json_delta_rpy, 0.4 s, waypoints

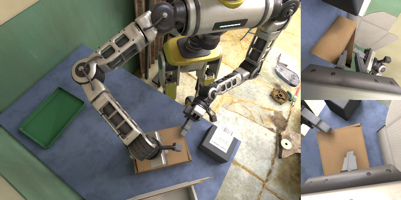R 424 -271 102, -1 42 -91, 100 2 0, 0. L 367 -182 96, 67 -72 -20, 25 -3 97, 25. Base. Camera 525 -373 802, -42 12 -90, 21 98 3

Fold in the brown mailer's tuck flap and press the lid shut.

{"right": {"position": {"x": -0.2, "y": -0.8, "z": -1.8}, "rotation": {"roll": -0.1, "pitch": 0.0, "yaw": 0.0}}, "left": {"position": {"x": -12.7, "y": 36.5, "z": 3.4}, "rotation": {"roll": -0.1, "pitch": 0.0, "yaw": 0.0}}}
